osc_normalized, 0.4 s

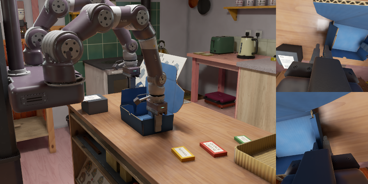R 465 -111 26, 0 0 -100, -4 -100 0, 13. L 478 143 136, 1 0 -100, -5 -100 0, 18. Base. Camera -184 -1110 516, 47 84 -26, 87 -49 -1

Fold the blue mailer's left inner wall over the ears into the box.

[0.000, 0.000, 0.000, 0.000, 0.000, 0.000, 0.81, -0.003, -0.127, -0.062, -0.006, 0.008, 0.001, -0.02, 0.000, 0.000, 0.000]
